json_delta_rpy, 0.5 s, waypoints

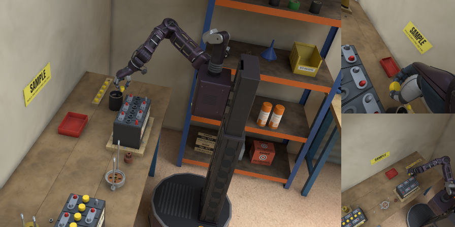R 485 20 1019, 0 -1 -100, 92 39 0, 17, tips 13 24 104, 20 54 105, 6 54 105, -8 36 47, -18 35 42. Base. Camera 133 1497 2011, 5 -80 -59, -98 -15 13

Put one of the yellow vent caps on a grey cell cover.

{"arm": {"position": {"x": -77.5, "y": 163.4, "z": 5.5}, "rotation": {"roll": 0.1, "pitch": 0.2, "yaw": 15.7}, "grip": 0.03, "thumb": {"thumb_x": 1.0, "thumb_y": 13.1, "thumb_z": -3.4}, "index": {"index_x": -1.0, "index_y": -7.1, "index_z": -2.0}, "middle": {"middle_x": -0.3, "middle_y": -7.0, "middle_z": -2.5}, "ring": {"ring_x": -0.1, "ring_y": 0.2, "ring_z": -0.1}, "little": {"little_x": 0.5, "little_y": -0.4, "little_z": 0.3}}}
